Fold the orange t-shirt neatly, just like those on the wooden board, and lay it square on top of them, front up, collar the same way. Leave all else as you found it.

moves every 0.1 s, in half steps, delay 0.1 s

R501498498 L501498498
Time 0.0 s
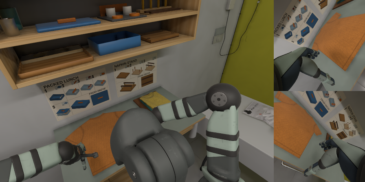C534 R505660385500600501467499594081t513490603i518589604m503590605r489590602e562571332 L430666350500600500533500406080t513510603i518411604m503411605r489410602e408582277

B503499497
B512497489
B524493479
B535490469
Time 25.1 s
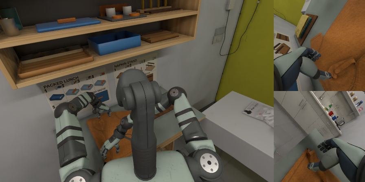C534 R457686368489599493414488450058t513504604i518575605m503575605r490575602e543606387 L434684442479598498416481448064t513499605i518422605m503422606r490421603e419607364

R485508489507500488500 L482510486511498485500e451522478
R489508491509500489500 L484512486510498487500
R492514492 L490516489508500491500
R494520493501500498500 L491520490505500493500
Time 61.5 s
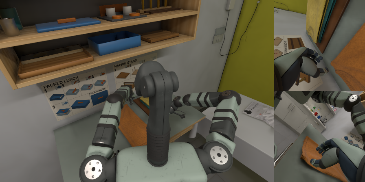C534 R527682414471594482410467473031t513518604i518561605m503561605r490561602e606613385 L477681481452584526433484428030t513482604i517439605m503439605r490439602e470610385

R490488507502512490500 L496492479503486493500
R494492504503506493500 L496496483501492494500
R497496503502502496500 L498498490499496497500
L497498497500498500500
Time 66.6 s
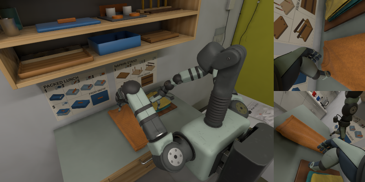C534 R521677450490599491402489486051t513508604i518571605m503571605r490572602e614603453 L462678456472596497500497400050t513492604i517429605m503429605r490428602e492590377

R464498497504534491500 L496498459502488486500
R466498498504534491500 L498498460504488486500
R466498498505534493500e447492486 L497498462505488485500
R467498496505532493500 L497498462503488484500
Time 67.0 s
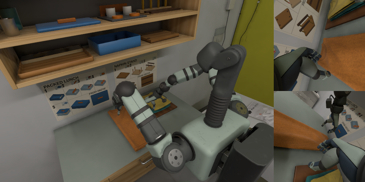C534 R513677451495600495401495512051t513508604i518571605m503571605r490572602e603599450 L461678447483599498509499400050t513492604i517429605m503429605r490428602e487586370

R467500496505534493500 L499498462503488484500
R467500496502534495500 L503500464503488484500
R467504495499534497500 L504500467502488486500
R467516495497534501500 L505506469503486488500
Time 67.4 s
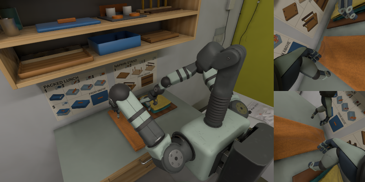C534 R505677450499600499407499537051t513508604i518571605m503571605r490572602e591596445 L461678439496600499518500402050t513492604i517429605m503429605r490428602e483585363

R469526495494534504500 L507516470503484488500
R473532497494532504500 L506526472502484490500
R476534496496530505500 L506532476503484493500
R478532495496524505500 L506532481502488495500
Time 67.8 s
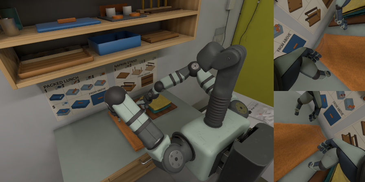C534 R498682449496600495420500560051t513508604i518571605m503571605r490572602e580600441 L462682433505600501529500404050t513492604i517429605m503429605r490428602e479585358

R483526495497520503500 L507528484502490495500
R488520497497516503500 L507522488502492496500
R495512498499510502500 L504514491501494498500
R498506499499506502500 L504506495
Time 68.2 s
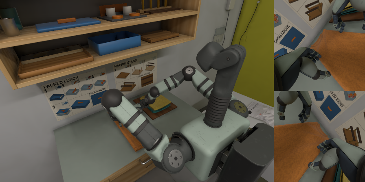C534 R493688448493600493431500572051t513508604i518571605m503571605r490572602e573605439 L463688430509600504537500407050t513492604i517429605m503429605r490428602e477587358

hold
R503498499500500500500
hold
hold
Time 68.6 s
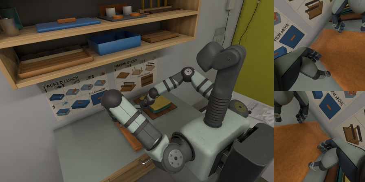C534 R492689448492599493433500574051t513508604i518571605m503571605r490572602e572606438 L463689429509599504538500408050t513492604i517429605m503429605r490428602e476588358

hold
R504498500 L504498502
R506500501 L505500502
hold
hold
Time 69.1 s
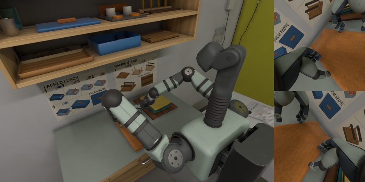C534 R493689449492599493433500574051t513508604i518571605m503571605r490572602e572606439 L463689430509599504538500408050t513492604i517429605m503429605r490428602e476588359

R503498499
hold
R503502499 L503502499
R504512502 L504512500
R504522502 L504520500
R502524501 L505522502
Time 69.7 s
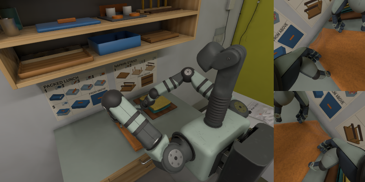C534 R493691449492599493433500574051t513508604i518571605m503571605r490572602e572607439 L463691430509599504538500408050t513492604i517429605m503429605r490428602e476589359

R502522501 L505522502
R504520502 L504520500
R504516502 L504516500
R503512499 L504512500500500500500
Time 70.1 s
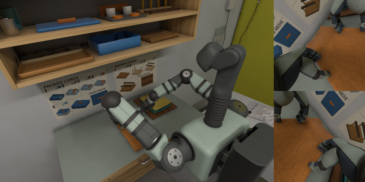C534 R493696449493599493433500574051t513508604i518571605m503571605r490572602e571610439 L464696430510599504538500408050t513492604i517429605m503429605r490428602e475592362

R503510499 L504510500
R503508499 L503508499
R503506499 L503506499
R503508499 L504506500
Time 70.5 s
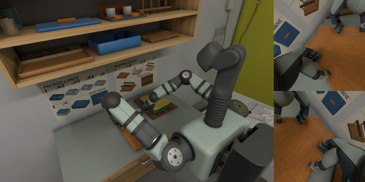C534 R493698449492599494433499574051t513508604i518571605m503571605r490572602e570611440 L464698430509599504538501408050t513493604i517429605m503429605r490428602e474594363

Rm500500501 L504506500
L503508499
Rm500500501
Lm500498500
Rm500500501 Lm500498501
hold
R503508497t500501501 Lt501499500
hold
Lr500499500
Lt501498500m500497501
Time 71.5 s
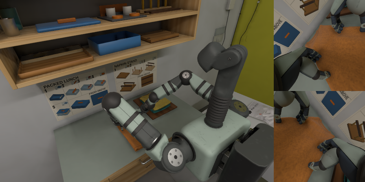C534 R493698449492599494433499574051t512507605i518571605m503571605r490572602e570612440 L464698430509599505539501408051t512493604i517429605m503430605r490429602e474594363

Rt501500500i500499500r500499500
Rt501508499i500494500m500497500r500495500
Rt501516498i500490499m500495499r500494500 Lt501498501
Rt502525495i500485498m500492499r500494500 Lt500495501i500504501m500503501r500503500
Rt502525495i500485498m500489499r500493500 Lt500494500i500506500m500505500r500505500
Rt501520495i499487498m500487499r500492500 Lt500496500r500505500
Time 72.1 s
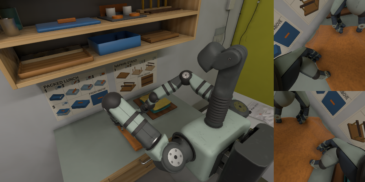C534 R493698449492599494433499574034t513519604i518562605m503569604r490566602e570612440 L464698430509599505538501408050t512493605i517430605m503430605r490429602e474594363

Rt501513496i499490498m500487499r500491500 Li500505500m500505501r500505500
Rt500508497i500491498m500488499r500491500 Lt500496500i500505500m500505501r500505500
Rt500507498i500492498m500490499r500493500 Li500505500r500505500
R505508498t500507498i500492498m500492499r500494500 Li500505500m500505500r500505500
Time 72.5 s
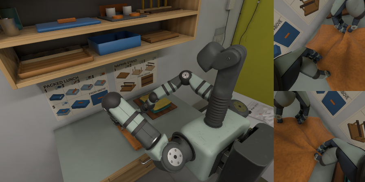C534 R492699449492599494433499574005t515537599i517551603m503557604r490557602e570612440 L464698431509599505538501408044t512491605i517436605m503433605r490435602e474594363

Rt500508497i500491497m500493499r500494500 Lt500495500i500505500m500501500r500505500
Rt500509496i500490497m500493499r500494500 Li500505500r500505500
R506508496t500510496i500489497 Lt500495500i500506500r500505500
Rm501493499r500495499 Lt500494500i500506500r500505500
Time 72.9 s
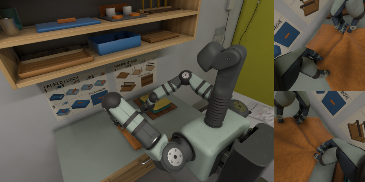C534 R492699450492599494433499574002t515537600i518550604m503552604r489552603e570612440 L464698431509599505538501408039t512489605i517441606m503433605r490441602e474594363

R506510496t500512495i499488496r500495499 Li500506500m500501500r500505500
Ri499488496m500493499r500495499 Lt500494500i500506500r500505500
Rt500513494 Lt501493500i500506500r500505500
Ri499487495m500493498 Lt501493499i500507499r500505500
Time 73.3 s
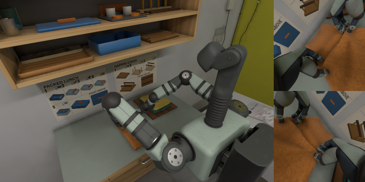C534 R493699450492599494433499574000t515536601i518549605m504550604r489547602e570612440 L464698431509599505538501408034t512487605i517447606m503433605r490446602e474594363

Rt501514494r500498500 Lt500492499i500508499m501500500r500505500
Ri498487495m501493498 Lt500492499i500507499r500506500
Rt501515493 Li500506500r500506500
Rr500499500 L504506495t500494500i500506499r500506499
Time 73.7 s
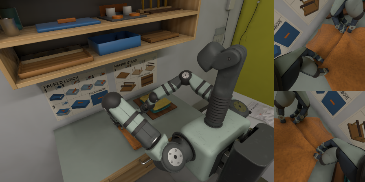C534 R492699450492599494433499574000t515536601i519548605m503549604r489544602e570612440 L464698431509599505538501408026t512482605i518454606m503433605r489451603e474594363

Rt501516493i499486494m500493498r500499500 L504508495t500494500i500507499r500506499
R506508496 Lt500493500i500507498r500506500
Rr500499500 Lt501493498i499504498m500501500r500497500
Ri499485494m501492497 Lt501483495i499509496m500505499r500494500
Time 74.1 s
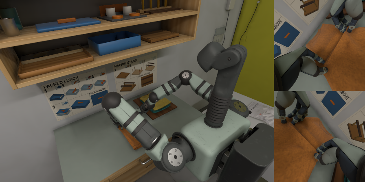C534 R492699449492599494433499574000t514536602i517548605m503549604r489544602e570612440 L464698431509599505538501408022t512480605i518458605m504433605r489458602e474594363

Rr500499500 Lt503474491i498513494m500508499r500494500
L503506497t503474490i498513493m500508499
Rr500499500
L502506495t502476491i498514493m500505500r500501500
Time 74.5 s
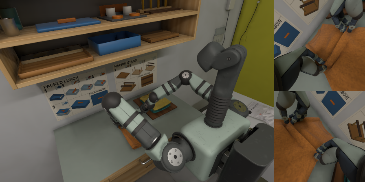C534 R492699450492599494433499574000t514536602i516548605m504548604r489543602e570612440 L464699431509599505538501408010t513473604i518461604m504439604r489454602e474594363

L502508495
Li497516492
Rt501517492 Lt503477490m500504499r500502500
L502508496t503476490
Lr500502500
Lm500503500
